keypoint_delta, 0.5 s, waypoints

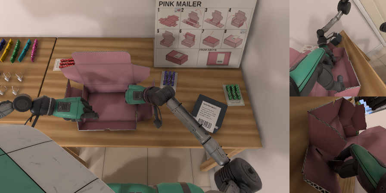R -46 755 415, -2 86 51, -100 -2 -2, 0, tips 14 38 124, 24 51 125, 7 50 124, -10 43 56, -22 42 51. L -211 680 283, 34 93 12, -94 34 3, 30, tips 16 -16 107, 16 -79 108, 6 -43 75, -10 -40 67, -21 -39 60. Base. Camera 781, 0 87 49, 100 0 0

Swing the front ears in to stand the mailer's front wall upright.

R498509503500502498500502498t507530486i494483492m498490495r500500500l501499501 L487524498507500505513492503t500500501i500500500m500500500r500500500l500500499 B500500500
